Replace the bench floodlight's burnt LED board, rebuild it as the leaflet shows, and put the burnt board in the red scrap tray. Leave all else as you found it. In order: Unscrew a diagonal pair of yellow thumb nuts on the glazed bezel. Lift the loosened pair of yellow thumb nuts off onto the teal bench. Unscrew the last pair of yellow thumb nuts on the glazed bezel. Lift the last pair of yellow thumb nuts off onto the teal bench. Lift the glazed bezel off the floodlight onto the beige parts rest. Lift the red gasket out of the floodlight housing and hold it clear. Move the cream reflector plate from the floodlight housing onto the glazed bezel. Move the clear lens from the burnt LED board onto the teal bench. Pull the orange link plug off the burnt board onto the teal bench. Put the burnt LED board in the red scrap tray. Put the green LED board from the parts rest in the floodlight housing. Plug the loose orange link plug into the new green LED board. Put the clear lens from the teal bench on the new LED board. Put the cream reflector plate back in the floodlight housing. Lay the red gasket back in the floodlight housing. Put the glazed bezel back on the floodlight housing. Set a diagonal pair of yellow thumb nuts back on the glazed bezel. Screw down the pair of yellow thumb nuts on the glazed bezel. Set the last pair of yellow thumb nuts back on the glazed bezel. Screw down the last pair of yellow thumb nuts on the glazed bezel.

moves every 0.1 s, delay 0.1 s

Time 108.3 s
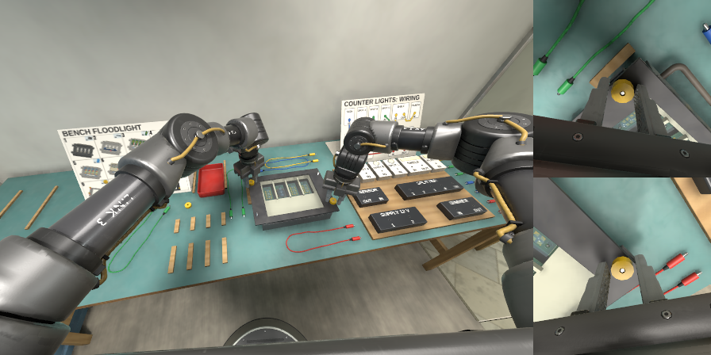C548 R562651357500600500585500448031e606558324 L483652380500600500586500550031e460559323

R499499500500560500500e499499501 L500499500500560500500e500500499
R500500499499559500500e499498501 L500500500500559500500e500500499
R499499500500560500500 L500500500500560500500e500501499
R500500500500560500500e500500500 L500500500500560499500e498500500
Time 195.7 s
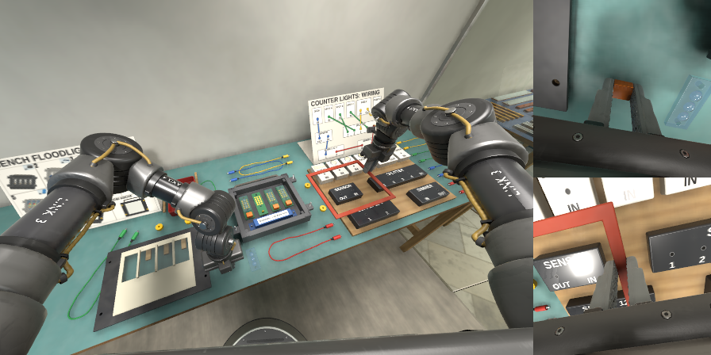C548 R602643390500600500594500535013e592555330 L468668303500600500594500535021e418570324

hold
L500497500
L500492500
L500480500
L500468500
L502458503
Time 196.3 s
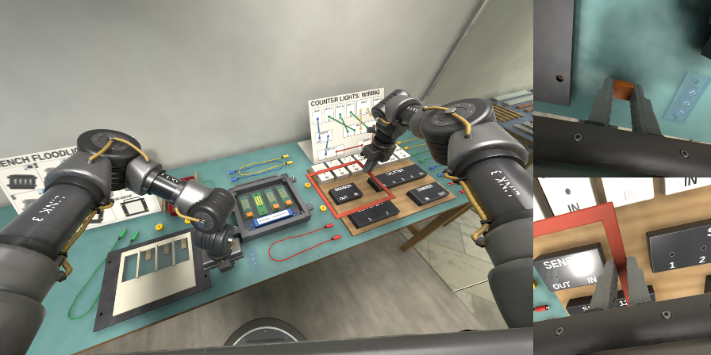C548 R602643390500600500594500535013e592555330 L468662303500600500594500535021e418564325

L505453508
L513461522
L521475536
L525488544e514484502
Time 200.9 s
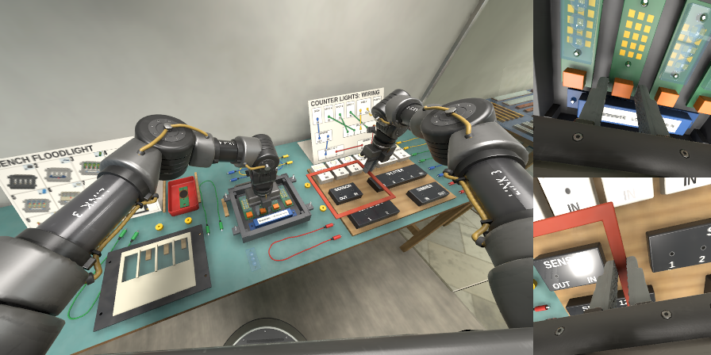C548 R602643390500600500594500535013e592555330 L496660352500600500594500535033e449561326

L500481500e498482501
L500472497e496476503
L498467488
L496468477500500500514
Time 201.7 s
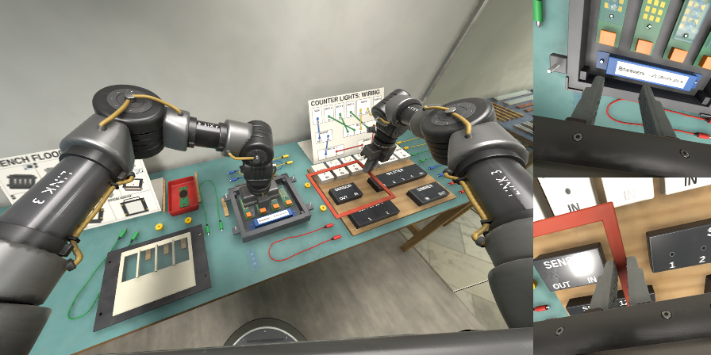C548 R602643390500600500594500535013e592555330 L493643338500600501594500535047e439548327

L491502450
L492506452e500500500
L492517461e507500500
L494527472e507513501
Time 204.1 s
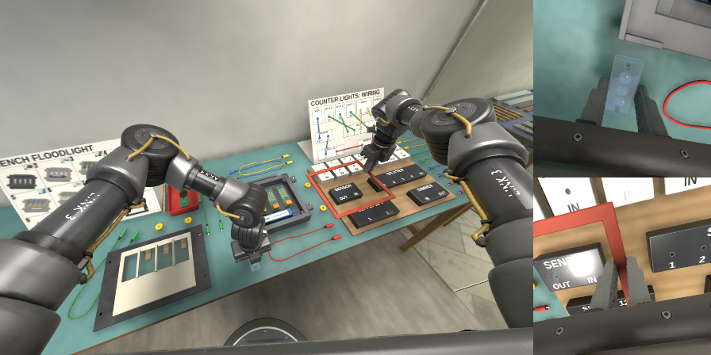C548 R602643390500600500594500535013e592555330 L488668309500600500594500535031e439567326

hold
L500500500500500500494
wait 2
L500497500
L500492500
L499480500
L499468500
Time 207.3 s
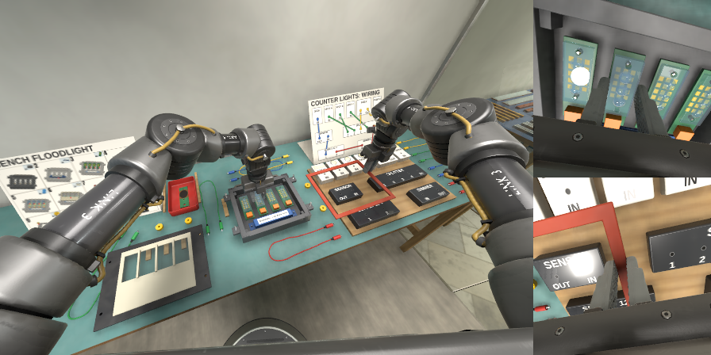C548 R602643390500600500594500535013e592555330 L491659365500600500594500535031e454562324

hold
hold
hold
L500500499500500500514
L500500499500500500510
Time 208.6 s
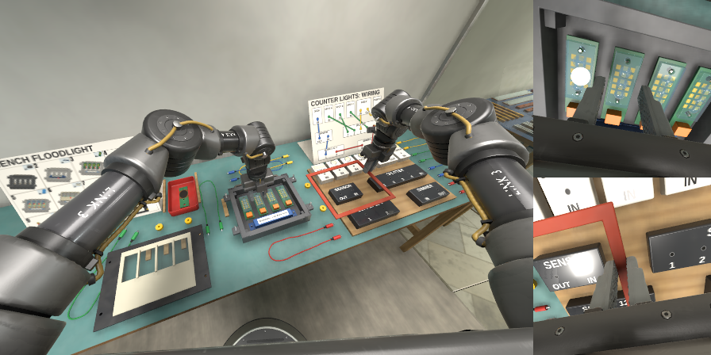C548 R602643390500600500594500535013e592555330 L491653365500600500594500535041e450553325

L471471478499500500485
L461485472
L456496468
L454499467
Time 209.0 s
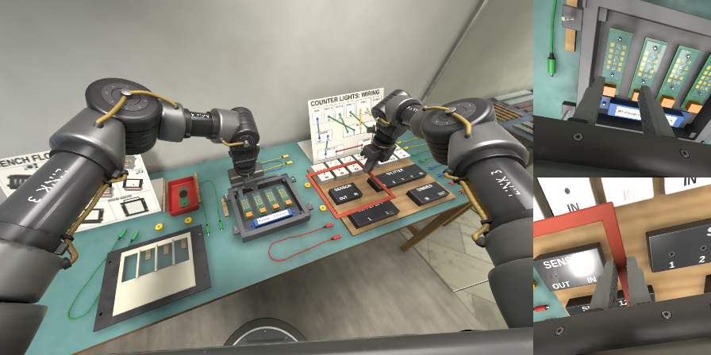C548 R602643390500600500594500535013e592555330 L480643357500600500594500535040e435545327

L455500466
L456500466
L456501466e452494487
L456501467
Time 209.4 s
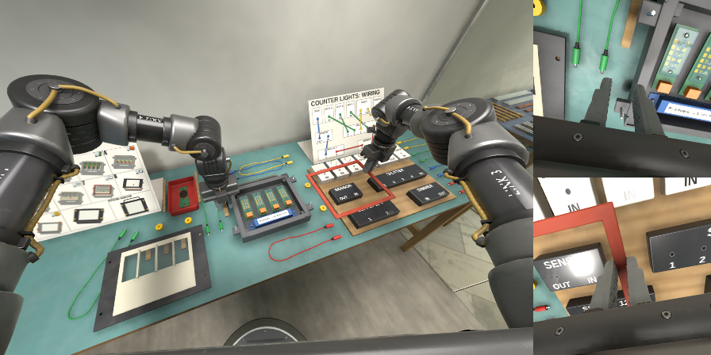C548 R602643390500600500594500535013e592555330 L461643343500600500594500535026e411543323

L456500467
L456500467
L456500467
L456500467
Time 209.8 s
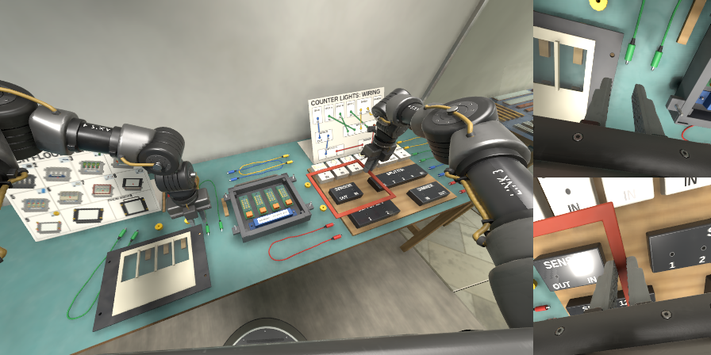C548 R602642390500600500594500535013e592555330 L439642326500600500594500535026e386541313

L456500467e457497471
L457500467
L458503468500500500500e458509463
L459509469e458519459
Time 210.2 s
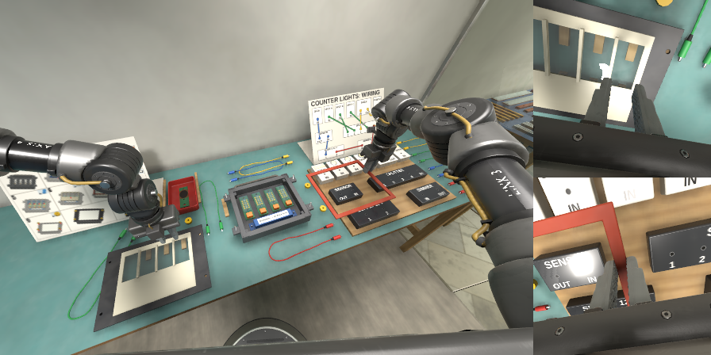C548 R602643390500600500594500535013e592555330 L421643312500600500594500535026e367543298

L469516477e471521469
L484522488
L496520497
hold
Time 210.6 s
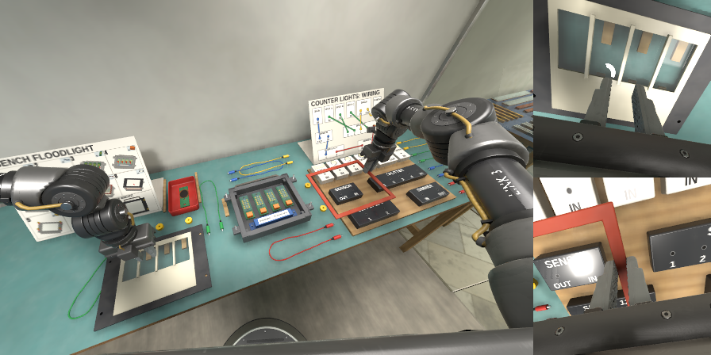C548 R602643390501600500594499535013e593555330 L410650304500600500594500535026e360551290

hold
hold
hold
hold
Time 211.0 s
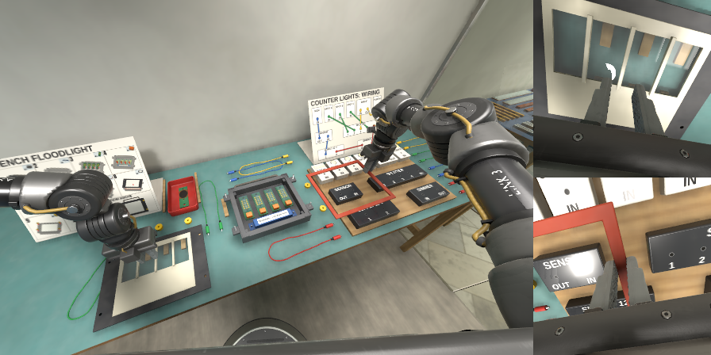C548 R602643390500600500594500535013e592555330 L410651304500600500594500535026e359551290

L500512500
L501523500
L501525500
L500522500
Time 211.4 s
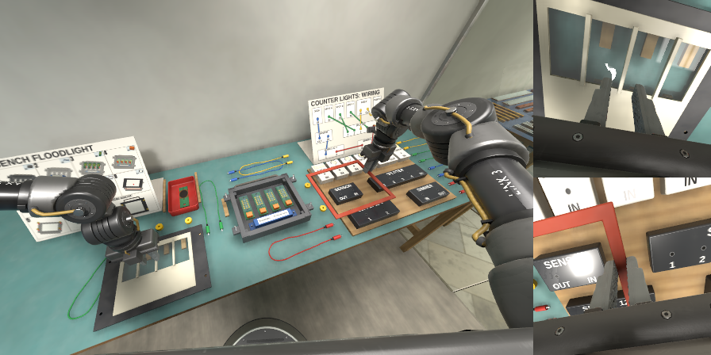C548 R602643390500600500594500535013e592555330 L410656304500600500594500535026e360555291

L500516500
L500510500
hold
hold
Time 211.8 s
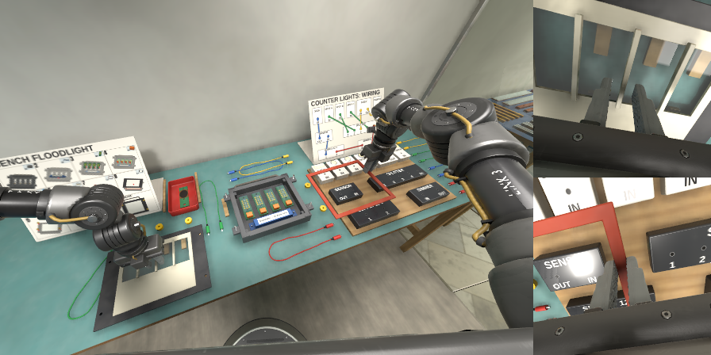C548 R602643390501600500594500535013e592555330 L410664304500600500594500535026e361560292

L500500500500500500474
hold
hold
hold
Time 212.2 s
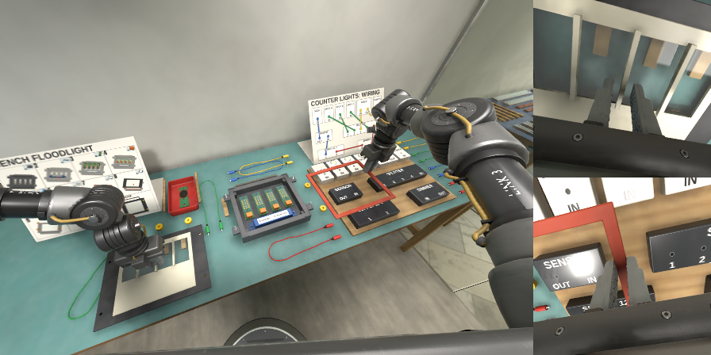C548 R602643390500600500594500535013e592555330 L410664304500600500594500535007e361560292

hold
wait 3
L500496500
L500492500
L500481500
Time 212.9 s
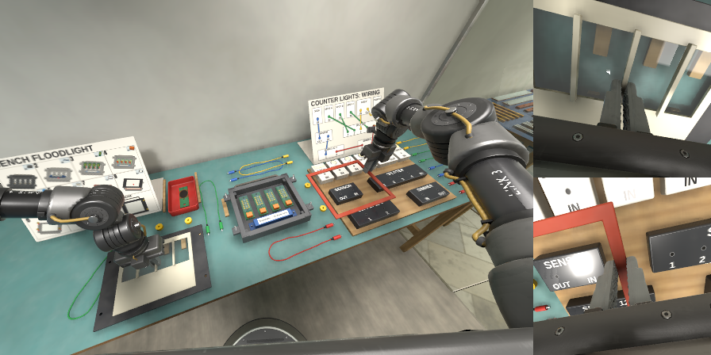C548 R602643390501600500594500535013e592555330 L410663304500600500594500535005e361559291

L501469500e498477499
L507459503e503470504
L514457508e509469510
L527469517e523478524
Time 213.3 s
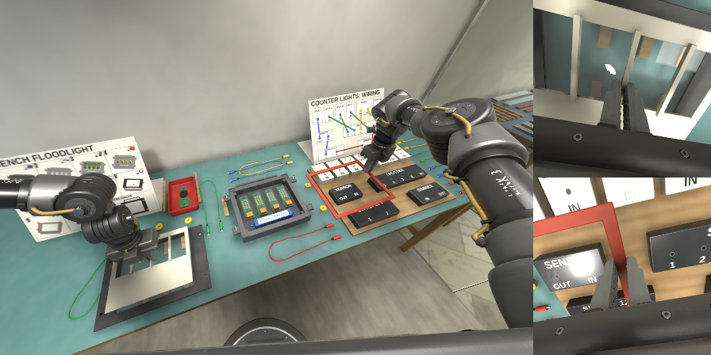C548 R602643390501600500594500535013e592555330 L411652305500600500594500535005e361552291

L538484526e534485535
L545494530
L546498531
L545500529
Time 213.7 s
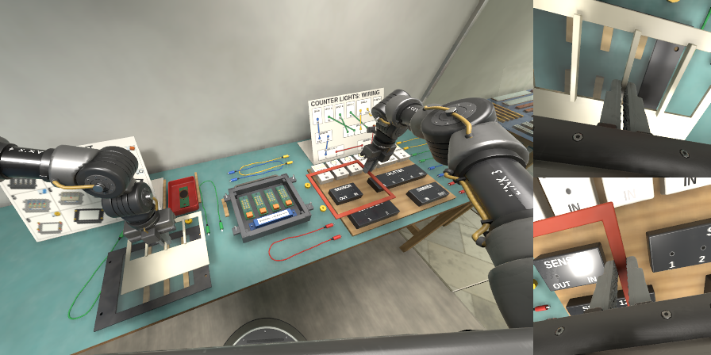C548 R602643390500600500594500535013e592555330 L426643315500600500594500535005e374544304

L545499529
L545499529
L545499529e544499521
L545499529e545499518
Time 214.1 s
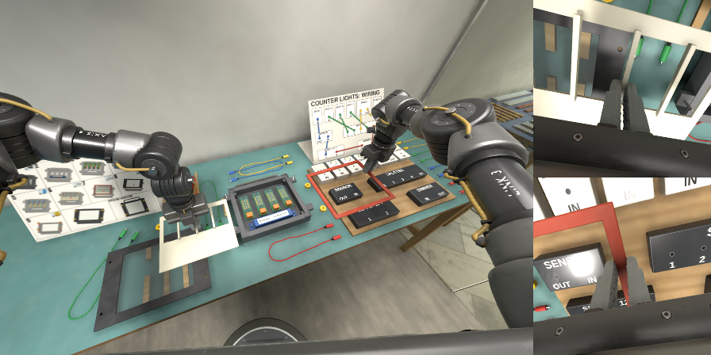C548 R602643390501600500594499535013e592555330 L445643328500600499594501535005e393545317

L545499530e547499516
L545499530
L544499529
L544500529
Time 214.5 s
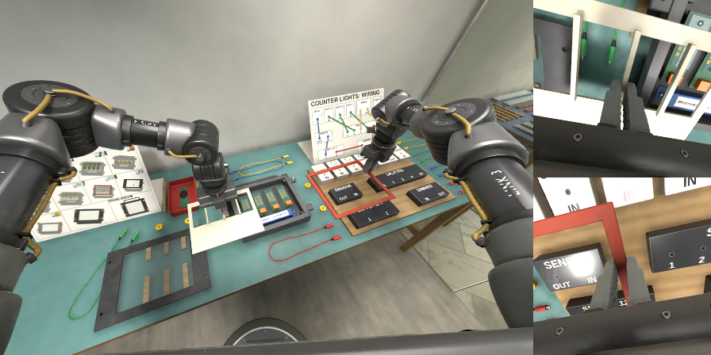C548 R602644390500600500594500535013e592556330 L467643343500600499594501535005e419546325

L544500529
L545500529
L544501529
L541506528
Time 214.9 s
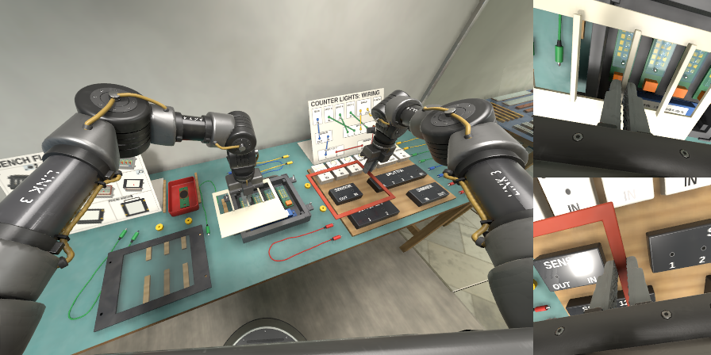C548 R602644390501600500594500535013e592555330 L484644354500600499594501535005e436548327

L535514524
L521520514
L507522505
L498514501
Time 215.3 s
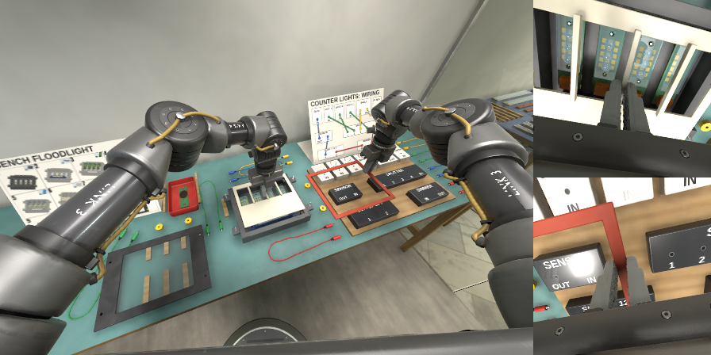C548 R602644390500600500594500535013e592555330 L499650363500600499594501535005e458557323

L497505500
hold
hold
hold
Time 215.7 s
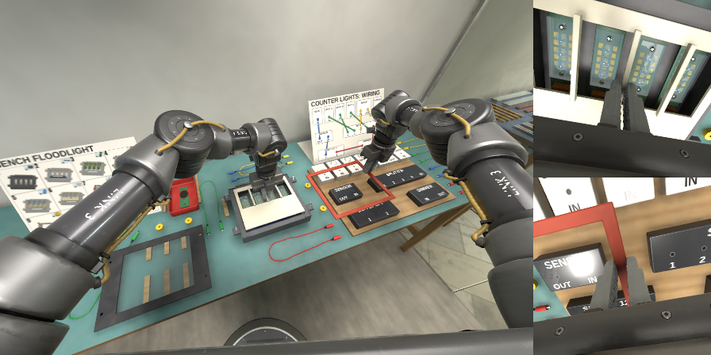C548 R602644390501600500594500535013e592556330 L499653364500600500594500535005e459558324

hold
L499502499
L499504499
L500506499
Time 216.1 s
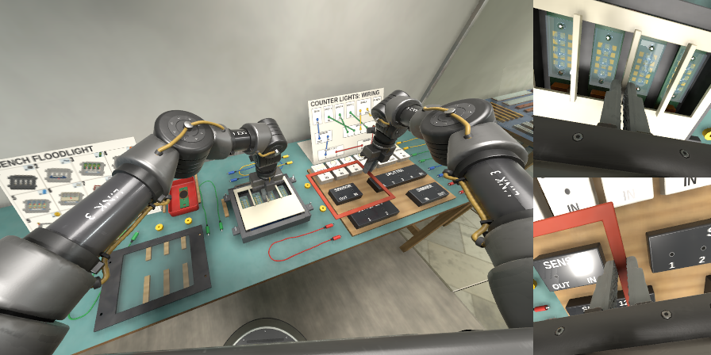C548 R602644390500600500594500535013e592556330 L499654364500600500594500535005e459559323

L501506499
L500507500
L500506500
hold
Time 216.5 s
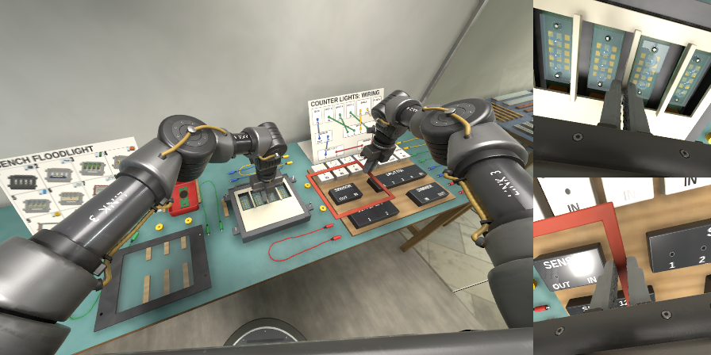C548 R602644390500600500594500535013e592556330 L499656364500600500594500535005e460561323

hold
hold
L500501500500500500515
hold
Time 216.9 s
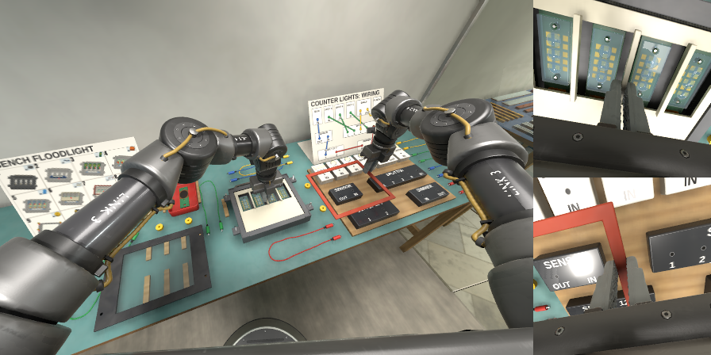C548 R602644390500600500594500535013e592556330 L499657364500600500594500535009e460562323

hold
hold
L499499500
L499495499
L499490499
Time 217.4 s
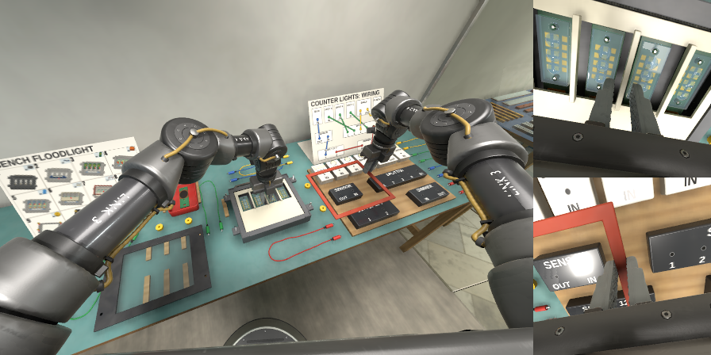C548 R602644390500600500594500535013e592556330 L499657364500600500594500535020e460562323

L500480500
R497499499 L497472499500500500528
R485499497 L482472494
R470499495 L466478488e451475510
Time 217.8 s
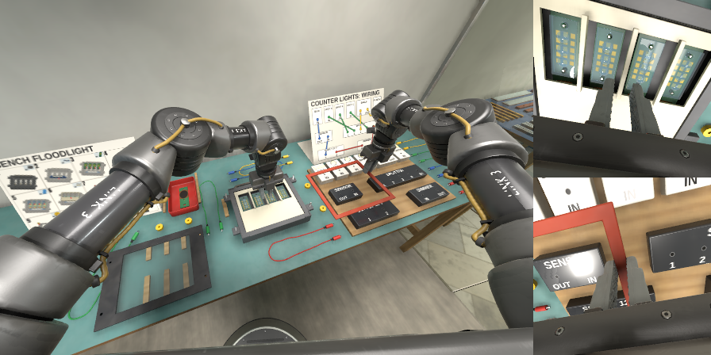C548 R601644390501600500594500535013e592555330 L497648363500600500594500534020e453553325

R456499494 L455487485e444481507
R447498493 L449496483e443490503
R445498493499500501500 L449500483e443493500
R446499492 L450500483
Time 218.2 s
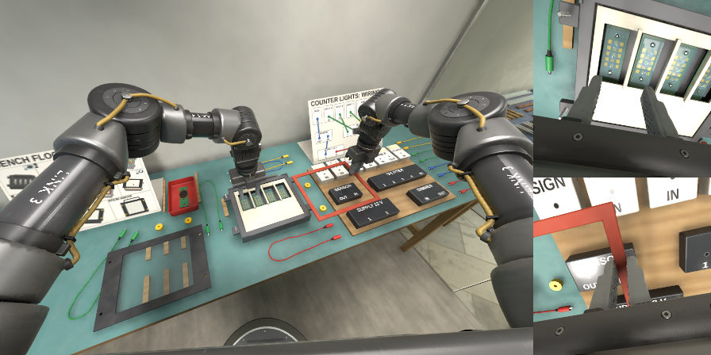C548 R585643388501600500594499535013e592552330 L481643357500600500594500534048e435547327

R446500492 L451500483
R446500492 L451500482
R445499493 L451500483
R445499493 L454500484
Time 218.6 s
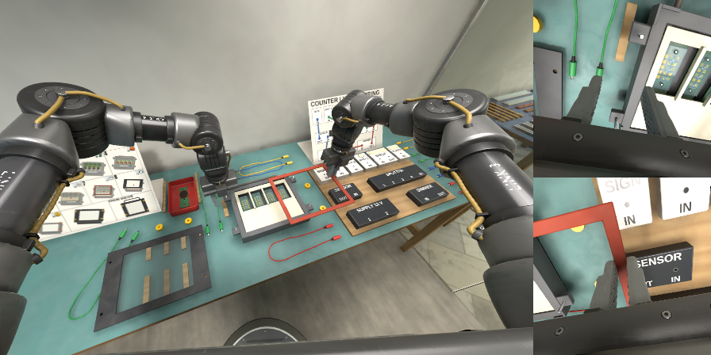C548 R558644384500600499594500535013e580552333 L457643349500600500594500534048e406546322

R445499493 L463500487
R447501492 L474500491e476496490
R449506493 L487500495e490496495
R456513494
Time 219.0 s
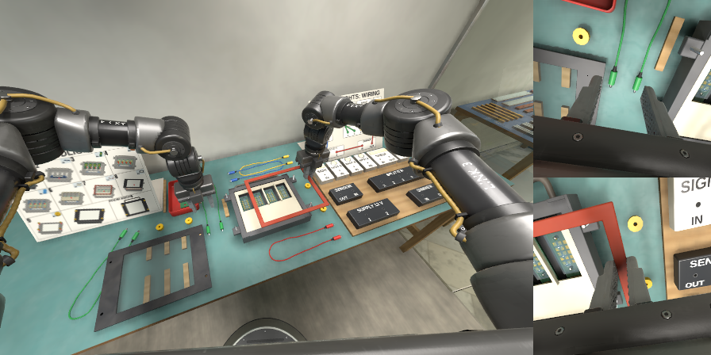C548 R535644381500600499594500535013e565553334 L442643344500600500594500535048e396544318

R473519496 L501499500
R490522499
R499515500
R501505500
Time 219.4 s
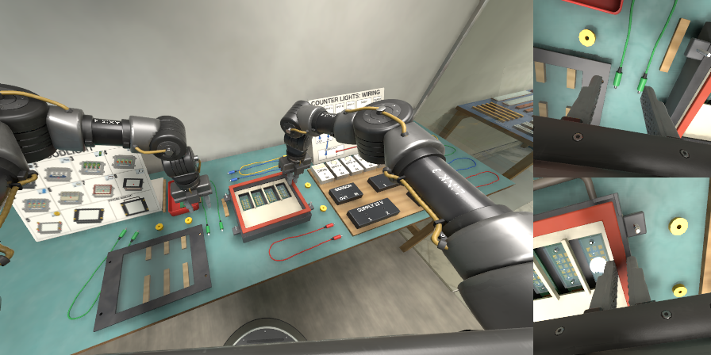C548 R525652379500600499594500535013e557559333 L442643344500600500594500535048e396544318

hold
hold
R499501499497500502500
R499503498495500503500
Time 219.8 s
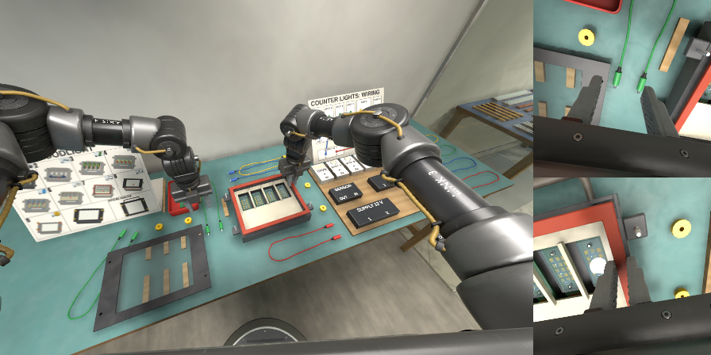C548 R525652380500600499594501535013e556560333 L442643344500600500594500535048e396544318

R499505499
R500505500 L500500500
R500503501
R499501502
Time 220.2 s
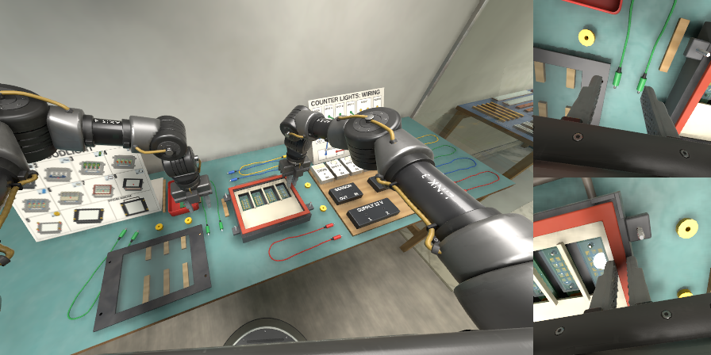C548 R524654379498600495594504535013e554562333 L442643344500600500594500534048e396544318

R499501501502500501500
R500502500503500502500
R502501500502500502500
R505500500
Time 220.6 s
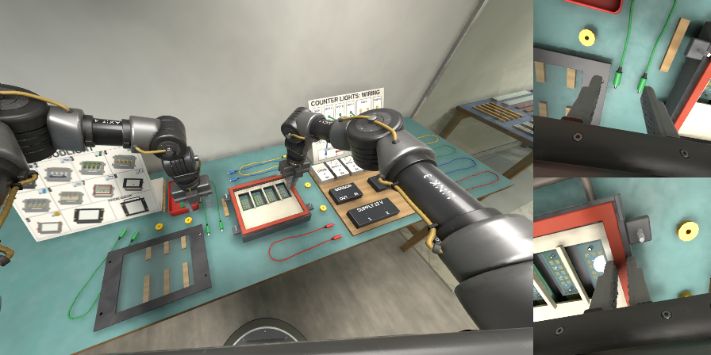C548 R524655380496600498594504535013e558562333 L442643344500600500594500535048e396544318

R503500500500500499500
R502500500501500497500
R502500500501500496500
R502500500501500497500
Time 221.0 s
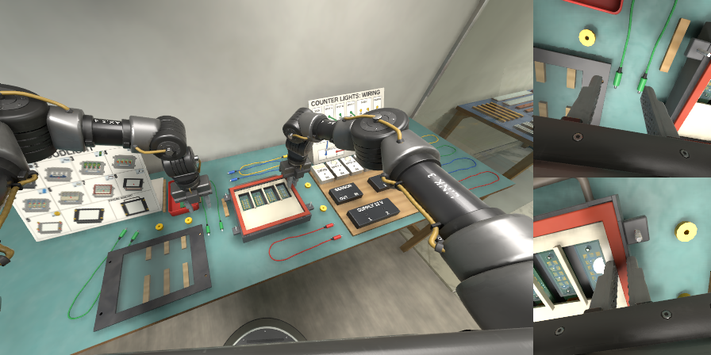C548 R525655380498600499594502535013e558562333 L442643344500600500594500535048e396544318

R501501500
R500501499
R499501499
hold
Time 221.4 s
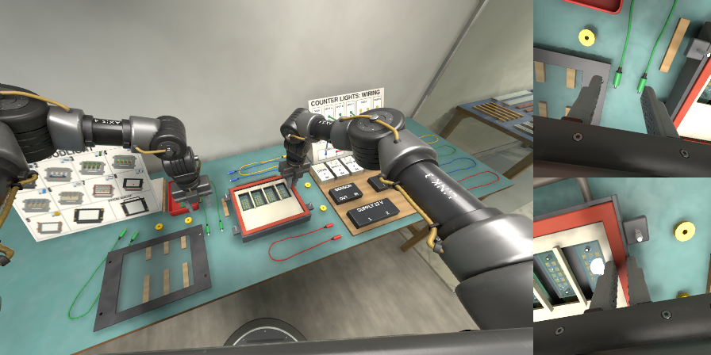C548 R525655380500600500594500535013e557562333 L442643344500600500594500535048e396544318

hold
hold
R500501500500500499514
R500501500500500499508
hold
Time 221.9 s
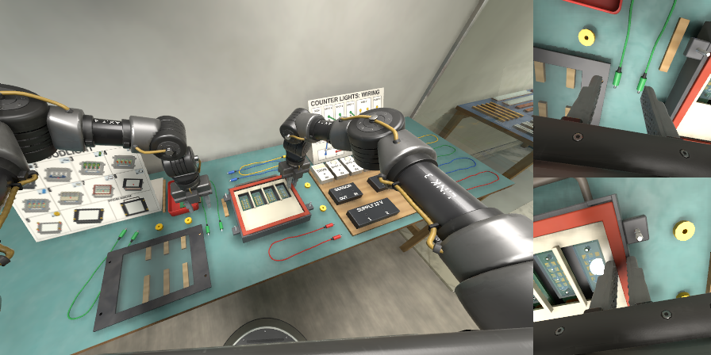C548 R525655380500600500594500535020e556562333 L442643344500600500594500535048e396544318

hold
hold
hold
R500497499 L496500497500497500500
R500494500 L487500493500491499500
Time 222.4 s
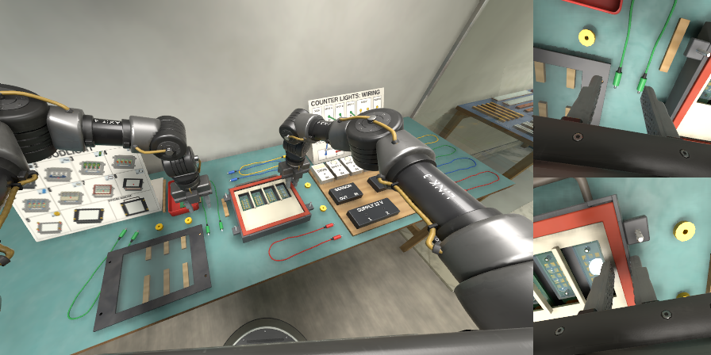C548 R525655380501600500594499535021e556562333 L442643344500600500594500535048e396544318

R499486500 L478500489501485498500
R498474499 L470500485501481498500
R490471491500508501527 L466500482500478498500
R476478478500521502500e508484502 L465500482499476498500
